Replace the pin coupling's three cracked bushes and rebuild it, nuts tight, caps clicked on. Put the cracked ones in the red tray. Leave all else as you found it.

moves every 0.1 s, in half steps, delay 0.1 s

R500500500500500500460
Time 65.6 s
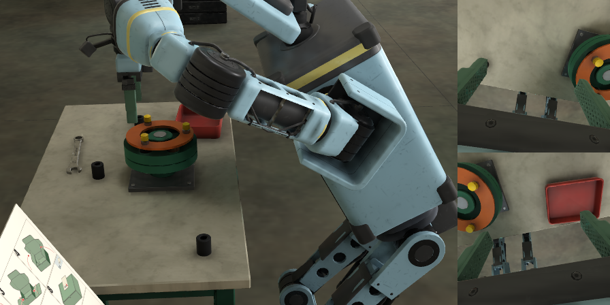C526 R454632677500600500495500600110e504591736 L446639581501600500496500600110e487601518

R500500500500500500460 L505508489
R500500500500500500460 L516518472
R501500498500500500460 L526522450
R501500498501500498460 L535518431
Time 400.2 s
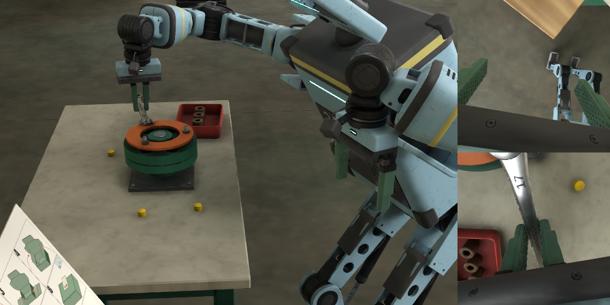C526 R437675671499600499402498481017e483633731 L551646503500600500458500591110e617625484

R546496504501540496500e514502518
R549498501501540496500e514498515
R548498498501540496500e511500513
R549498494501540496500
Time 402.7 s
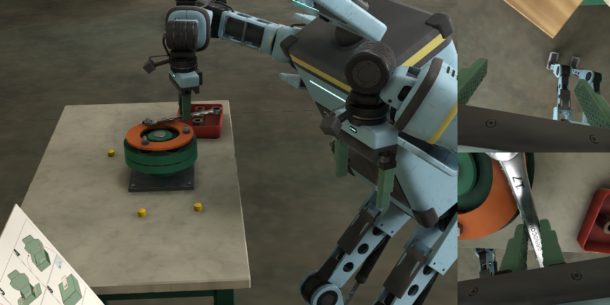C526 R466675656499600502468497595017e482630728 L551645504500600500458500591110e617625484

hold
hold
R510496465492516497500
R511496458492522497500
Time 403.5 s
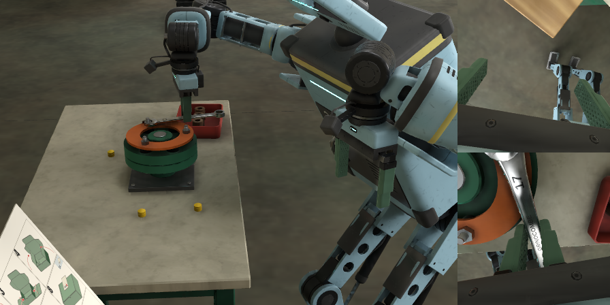C526 R467675653499600503479497598017e480629726 L551645504500600500458500591110e617625484

R507496456491524499500
R508496454491520499500
hold
R509496457
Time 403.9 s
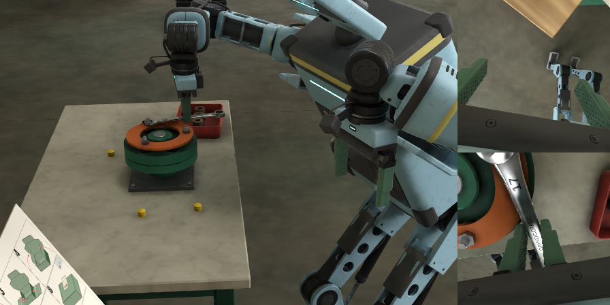C526 R467675653499600505485495599019e479629724 L551645504500600499458501591110e617625484

hold
R509496460487506498500
R506496475487492498500
R503496492488478496500
R499496502491480499500
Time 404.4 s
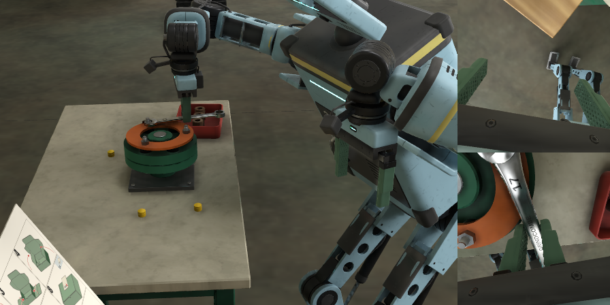C526 R467675653500600504481496598018e480629725 L551645504500600500458500591110e617625484

R500498507494484501500
R506498512e514496518
R517498515497492500500
R522494514
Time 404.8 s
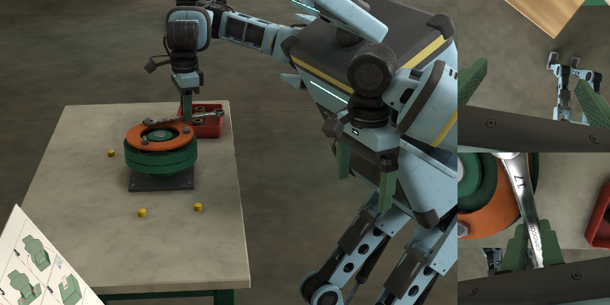C526 R468675655500600500471500596017e483630729 L551645502500600500458500591110e618625484

R522488514
R514470508
R503456502501496498500
R494458501501476498500
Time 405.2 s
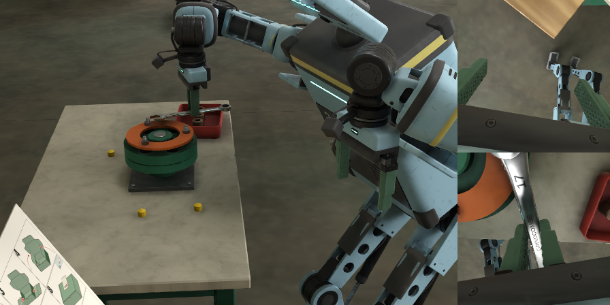C526 R472672658500600499469501595017e485630733 L551645503500600500458500591110e617625484

R489468505500450500500
R484478508500436500500
R479486512500430500500
R475492511500428500500e503496502
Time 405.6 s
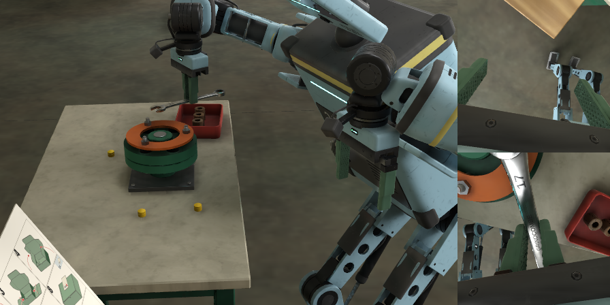C526 R470664659500600499441501581017e485628732 L551645503500600500458500591110e617625484

R475496511500428500500
R475498511500428500500
R475504511500428500500
R476508512500428500500
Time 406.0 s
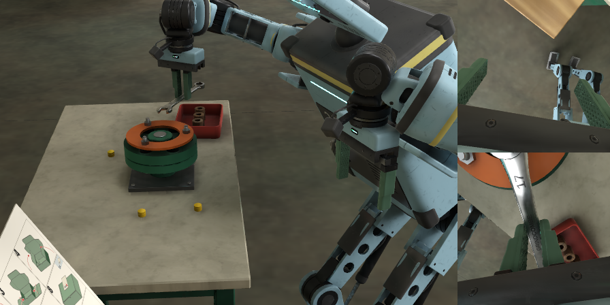C526 R464663661501600499408501539017e485629732 L551645503500600500458500591110e617625484

R477514511499430502500
R485526507499442502500
R493536503500458500500
R497540500502476501500
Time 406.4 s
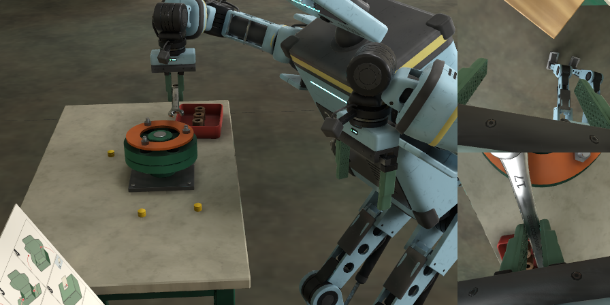C526 R460667663500600499400500491017e486631733 L551645503500600500458500591110e617625484

R501538498
R504522495
R505508489e498494496
R508500486 Le498504499
